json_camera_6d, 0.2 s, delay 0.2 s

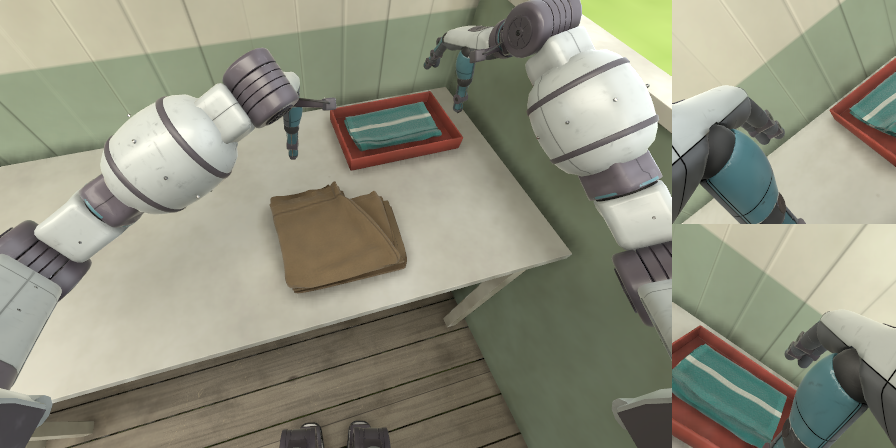R 262 -341 747, -6 37 93, -34 -88 33, 119, tips 21 -14 152, 30 129 154, 6 130 155. L -99 -224 699, -1 36 93, 8 93 -36, 119, tips 21 14 152, 30 -124 155, 6 -130 155. Base. Head 0 58. Camera 705, 0 -53 -85
{"right": {"position": [0.262, -0.341, 0.747], "rotation": [-0.939, 0.295, -0.177, -0.339, -0.882, 0.327], "gripper": 0.119, "thumb": [0.021, -0.014, 0.152], "index": [0.030, 0.129, 0.154], "middle": [0.006, 0.130, 0.155]}, "left": {"position": [-0.099, -0.224, 0.699], "rotation": [0.996, -0.072, 0.043, 0.083, 0.930, -0.359], "gripper": 0.119, "thumb": [0.021, 0.014, 0.152], "index": [0.030, -0.124, 0.155], "middle": [0.006, -0.130, 0.155]}, "base": [0.000, 0.000, 0.000], "head": [-0.001, 1.012]}

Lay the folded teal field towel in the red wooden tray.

{"right": {"position": [0.256, -0.327, 0.733], "rotation": [-0.942, 0.284, -0.179, -0.328, -0.890, 0.316], "gripper": 0.119, "thumb": [0.021, -0.014, 0.151], "index": [0.030, 0.130, 0.154], "middle": [0.006, 0.131, 0.154]}, "left": {"position": [-0.151, -0.192, 0.674], "rotation": [0.997, -0.070, 0.045, 0.081, 0.934, -0.348], "gripper": 0.119, "thumb": [0.021, 0.014, 0.152], "index": [0.030, -0.129, 0.154], "middle": [0.006, -0.130, 0.155]}, "base": [0.000, 0.000, 0.001], "head": [0.002, 1.012]}
